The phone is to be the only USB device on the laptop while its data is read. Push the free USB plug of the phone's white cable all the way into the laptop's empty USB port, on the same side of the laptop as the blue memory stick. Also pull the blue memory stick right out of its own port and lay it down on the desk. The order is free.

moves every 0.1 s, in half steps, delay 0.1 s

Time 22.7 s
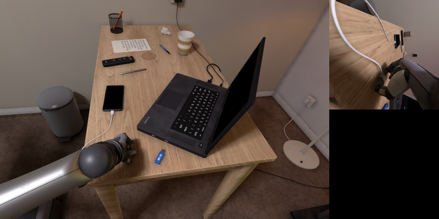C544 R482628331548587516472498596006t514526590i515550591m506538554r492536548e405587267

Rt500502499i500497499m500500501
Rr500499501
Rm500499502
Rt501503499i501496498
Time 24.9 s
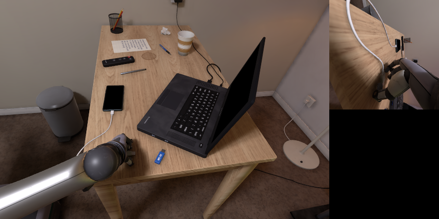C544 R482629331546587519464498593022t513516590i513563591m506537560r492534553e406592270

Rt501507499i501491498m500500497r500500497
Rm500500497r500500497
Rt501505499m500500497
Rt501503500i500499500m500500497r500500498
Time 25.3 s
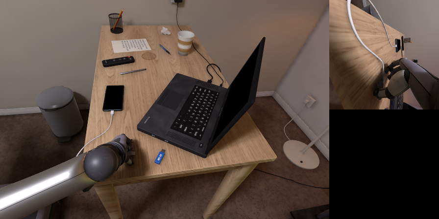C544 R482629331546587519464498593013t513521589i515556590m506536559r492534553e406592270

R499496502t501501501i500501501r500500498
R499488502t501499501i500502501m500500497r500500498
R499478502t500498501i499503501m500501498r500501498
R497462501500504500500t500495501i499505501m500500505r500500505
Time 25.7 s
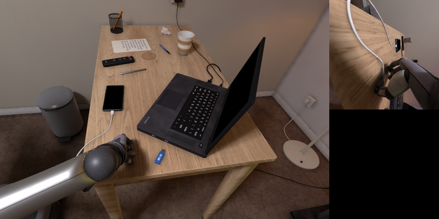C544 R482629331546587519465498593010t514523589i515556590m506536556r492534551e406592270

R495456501502512504500i499504501r500499505
R493458500507526509500m500500506r500499505
R491468499508540514500
R489480498511554520500
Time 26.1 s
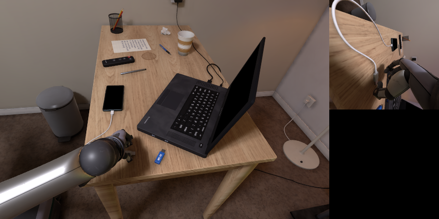C544 R482623331545587517470497595017t514519590i514560591m506536561r492534555e406589269

R488488497514564524500
R488492497515568525500
R488494497515570525500
R488494497514570527500
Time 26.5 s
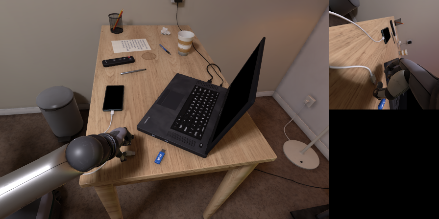C544 R480621330539592509502489599018t514518590i514560591m506537562r492534555e404584262

R488494497514570527500
R488494497516572528500
R488494497517572526500e484442504
R489494496517572526500
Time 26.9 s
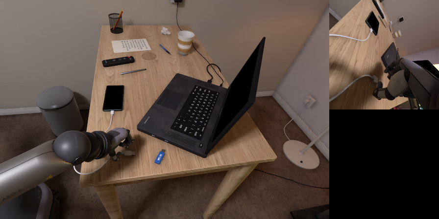C544 R478621329528596504541485590018t514518590i514560591m506537562r492534555e401576259

R489496496515572525500
R490496494514572527500
R490494494514572527500
R490494494515572525500
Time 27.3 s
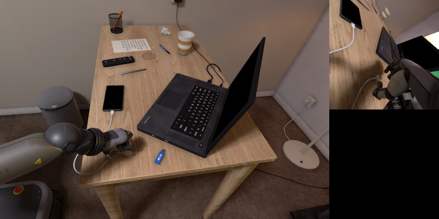C544 R476621328515599504574486565018t514518590i514560591m506537562r492534555e399566262

R491496495517572522500e483458537
R492498498520572514500e481458540
R496500500520572505500
R497502501524572495500
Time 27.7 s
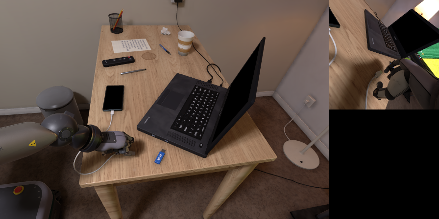C544 R475620328505599509595493531018t514518590i514560591m506537562r492534555e396559268

R499502502523572488500
R499502502525572485500e469458577
R499502502524572484500
R501504503524572484500
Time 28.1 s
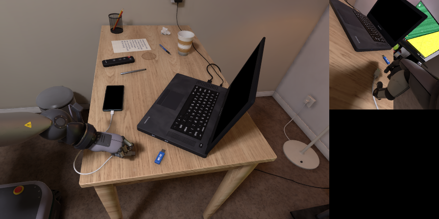C544 R475621328514597518599488491018t514518590i514560591m506537562r492534555e391551279

R501504503524572484500
R500506504524572484500
R500504504525572482500
R501504505525572482500e504524553
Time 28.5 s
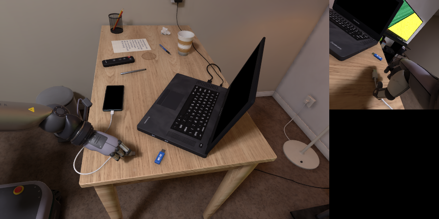C544 R476622328530593521586484452018t514518590i514560591m506537562r492534555e388549291

R501504505525572482500
R500506507525572485500
R500506507524572484500
R498506508523570485500
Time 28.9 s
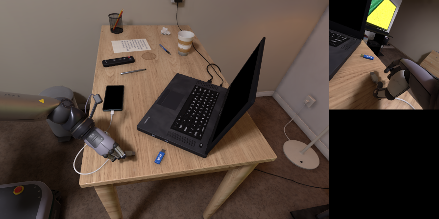C544 R477622329546587518559485421018t514518590i514560591m506537562r492534555e389553300

R499506506520562486500
R499504506516550489500
R500502504511534493500
R499500502508520495500
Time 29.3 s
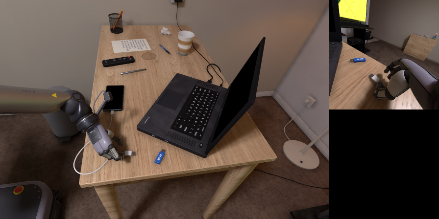C544 R477623330558581510527492404018t514518590i514560591m506537562r492534555e390560307

hold
hold
hold
hold
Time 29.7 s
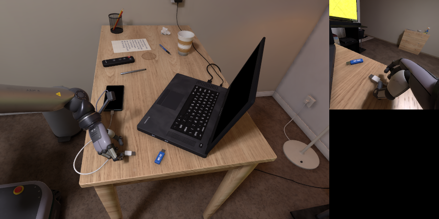C544 R477623330560580507518495402018t514518590i514560591m506537562r492534555e391562308

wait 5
R502504501500504500500
R506510501500508500500
R514518504500512500500
R519524504500514500500
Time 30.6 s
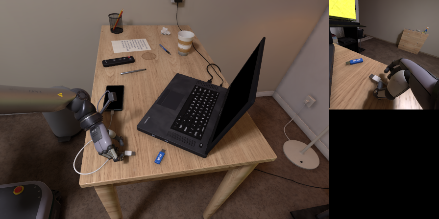C544 R478625330560580506516495401018t514518590i514560591m506537562r492534555e391564309

R517524503500514500500
R512522503
R508516502
R504510500
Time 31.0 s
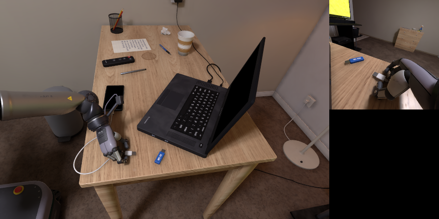C544 R481628330560580502509495401018t514518590i514560591m506537562r492534555e394572311

hold
hold
hold
Rr499500500
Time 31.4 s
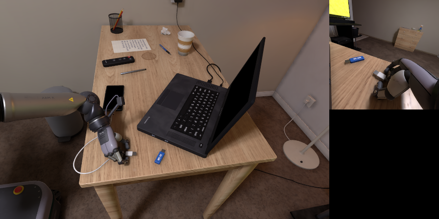C544 R481629330560580501509495400018t514518590i514560591m506537562r492534555e394574312

Rt500505500i501495500
hold
hold
Ri500496500
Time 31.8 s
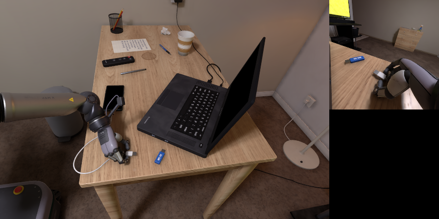C544 R481629330560580501509495400012t515522590i515556591m506537562r491534555e394574312

Ri500496501r501500500
Rt499502501i500496501
Rt500503500i501495500
Rt500503501i501494500
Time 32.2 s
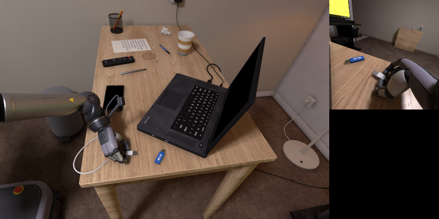C544 R482629330560580501509495400008t515524590i515552592m506537562r492534555e395574312

Rt500504500i501496500
Rt499502499i500497498
Rt500506497i501494496m500500498r500500498
Rt500509496i501491495m500500497
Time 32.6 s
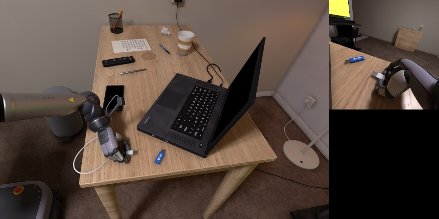C544 R481629330560580501509495400006t515525591i515550592m506537562r492534555e394574312

Rr500500497
Rm500500497
Rm500500497r500500498
Rr500500498
hold
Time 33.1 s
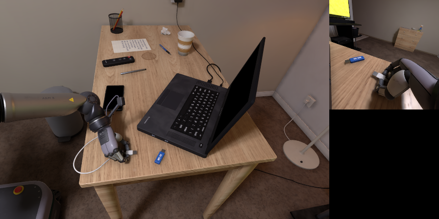C544 R482629330560580501509495400006t515525590i515550592m506537557r492534552e395574312

Ri502491495m500500497r500500498
hold
R499500502t501512494i503488493r500501498
R499496502t501516492i503484490m500501498
R499490502500498500500t501517492r500501498
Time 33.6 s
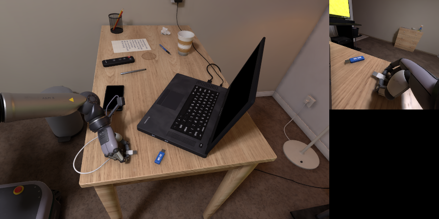C544 R482629330560580501509495400006t515525590i515550592m506537554r492534549e395574312

R503482502501492498500t501514494i503487492
R508478502502480497500t500509496i501491495e498466480
R513478505503466495500t500508497i501492496r499501499e497454470
R519484507505452491500e496446463
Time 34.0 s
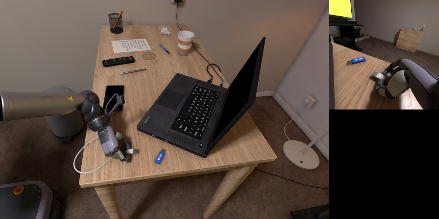C544 R482628331561579504513495401006t515525591i515549592m506538553r492535548e394572311

R523490511506442490500e494446459
R525494512506436490500
R527496513508432491500
R529498514508432491500
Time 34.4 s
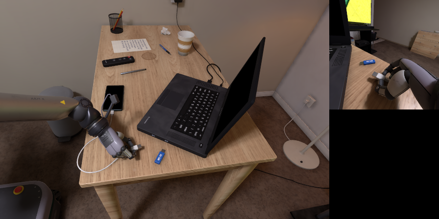C544 R486626332561576523540496408006t514525591i515550592m506538553r491536547e394564305

R530498513508432491500t501510496i502490495
R530502513508432491500t501509496i502491495e517498452
R529502514508430491500t501511495i502489494e528514433
R527506513508432491500t502512494i503488493e539532418
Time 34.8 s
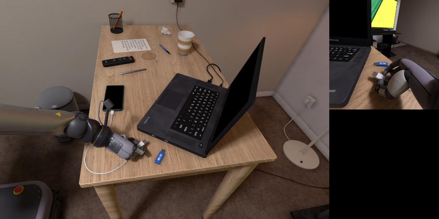C544 R491625335552571548570497429006t515525591i515550592m506538553r491536547e394560298

R526506515507440492500t502514493i503487492e539546418
R524506514504452493500t502515492i503485490e535550437
R521506515504468493500t502517491i504484489
R516506516503482495500t501514493i503487492
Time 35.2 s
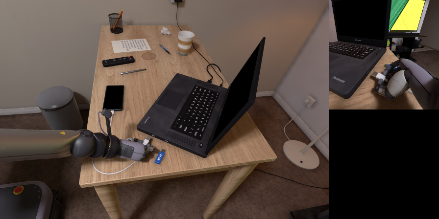C544 R495627339535567565590496457006t515525591i515549592m506538553r491536547e400566287

R511506513t500509496i501491495r500501500
R506504510t500508496i501492495
hold
hold
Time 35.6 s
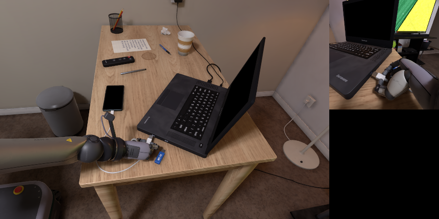C544 R497628341531566569593494464006t515525591i515549592m506538553r491537547e402571285

R498500503t501510496i502491495
Rt501512495i502489494
Rt501512494i502488493
hold
R499500502t501514493i502486492
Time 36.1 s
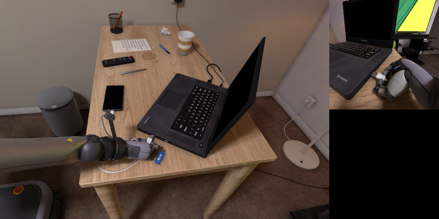C544 R497628341531566569593494464006t515525591i516549592m506538553r491537547e402571286

Rt502516492i496486491
Rt503517491i496486490
Rt503517491i501483489
hold
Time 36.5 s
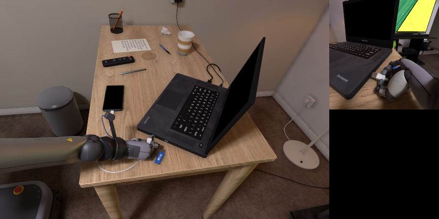C544 R497628341531566568593494464006t513526591i517549593m506538553r491537547e402571286

Rt503518491
hold
hold
hold
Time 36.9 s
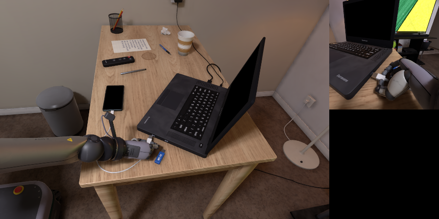C544 R497628341531566568593494464006t513526591i515549593m506538553r491537547e402571286

hold
hold
hold
hold
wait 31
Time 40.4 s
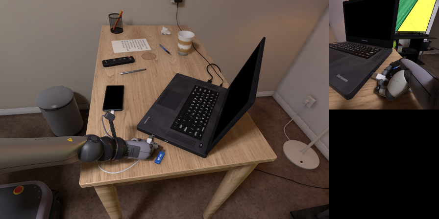C544 R497628341531566568593494464006t514526591i515549593m506538553r491537547e402571286

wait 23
R501500503503508499500e504510489
R502502504506516501500e506516485
R503502506506516501500
R503502506e507518492
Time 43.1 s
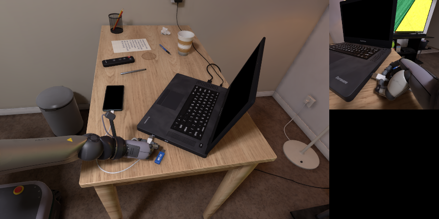C544 R498628341534565568591495459006t514526591i515549593m506538553r491537547e403572285

R504502509e505516496
Re506516494
hold
R501504505
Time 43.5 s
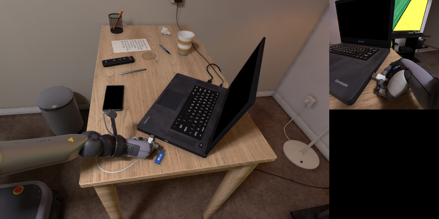C544 R498628342536565567590495456006t514526591i515549593m506538553r491537547e403574284

R502504504499500502500
R503506502496500502500
R503506502494500503500
R504506500494502503500
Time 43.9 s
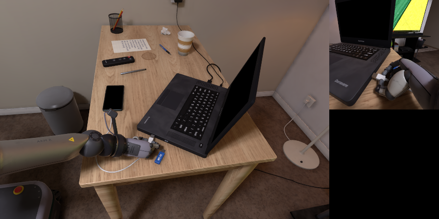C544 R498628342536566566590495456006t514526591i515549593m506538553r491537546e403574284

R504506500491502504500
R504506500491504504500
R503504502491506504500
R502500504492510505500e495498525
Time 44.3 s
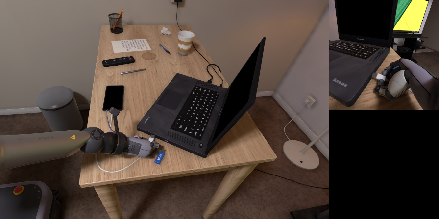C544 R499628342535570562589495455006t513526591i515549593m506538553r491537546e403574287

R500498504492512505500
R499496506492512505500
R499494506494510503500
R498494508495508501500
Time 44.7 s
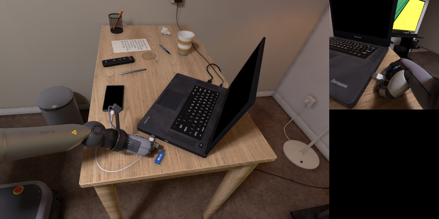C544 R499628342537573557587495450006t513526591i515549593m506538553r491537547e402573290

R499494506497506501500
hold
hold
hold
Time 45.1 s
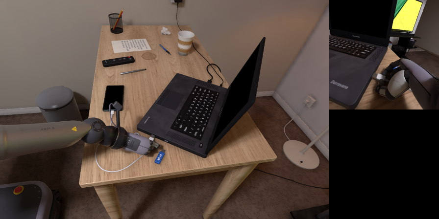C544 R499628342538575555585495448006t513526591i515549593m506538553r491537547e402573292

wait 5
R499494506497502501500
R499494506495504501500
R500494507495504501500
R501496510
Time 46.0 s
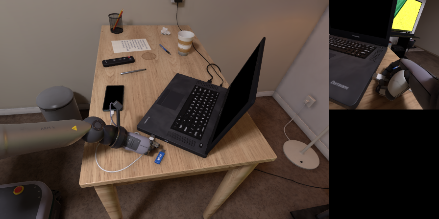C544 R499628342538575553585495447006t513526591i515549593m506538553r491537547e402573292

hold
R503496511
hold
R501496505500500500500
